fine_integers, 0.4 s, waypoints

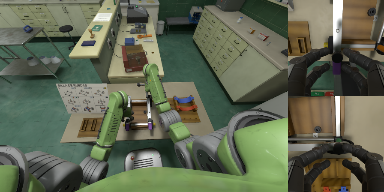R 540 -112 176, -1 0 -100, 99 -11 -1, 24, tips 18 -20 146, 18 20 147, -18 20 147, -18 -20 147. L 366 77 177, 1 0 -100, -12 -99 0, 24, tips 19 20 147, 18 -20 147, -18 -20 147, -18 20 147. Base. Head -8 56. Camera 104 -10 824, 55 -8 -83, -14 -99 0
54010,-11159,17643,-23366,-20834,129,2445,1817,-2022,14647,1842,2023,14652,-1842,2041,14666,-1842,-1988,14660,36590,7695,17695,31341,-1895,217,2446,1888,2045,14706,1842,-2001,14679,-1842,-2012,14700,-1842,2017,14678,0,0,0,-1397,9791

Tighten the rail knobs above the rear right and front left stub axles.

54693,-10846,17210,-23371,-21022,-31,2492,1820,-2002,14637,1842,2059,14662,-1842,2078,14676,-1842,-2008,14689,35622,7437,17225,31366,-1766,-15,2488,1884,2061,14709,1842,-2002,14704,-1842,-2050,14732,-1842,2055,14688,1,6,3,-1382,9790
